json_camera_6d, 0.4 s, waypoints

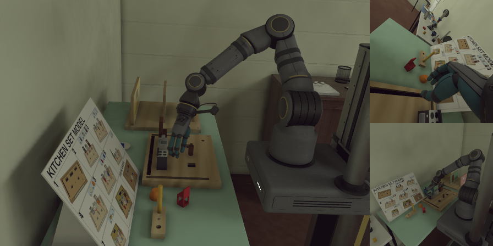R -17 89 1071, -7 92 38, -47 30 -83, 25, tips 13 21 104, 18 59 105, 3 58 105. Base. Camera 621, 6 -91 -41
{"arm": {"position": [-0.017, 0.089, 1.071], "rotation": [0.879, 0.239, -0.412, -0.471, 0.305, -0.828], "gripper": 0.025, "thumb": [0.013, 0.021, 0.104], "index": [0.018, 0.059, 0.105], "middle": [0.003, 0.058, 0.105]}, "base": [0.000, 0.000, 0.000]}

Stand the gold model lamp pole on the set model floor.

{"arm": {"position": [-0.062, 0.137, 0.917], "rotation": [0.881, 0.219, -0.420, -0.469, 0.283, -0.836], "gripper": 0.025, "thumb": [0.013, 0.020, 0.104], "index": [0.018, 0.059, 0.105], "middle": [0.003, 0.059, 0.105]}, "base": [0.000, 0.000, 0.000]}
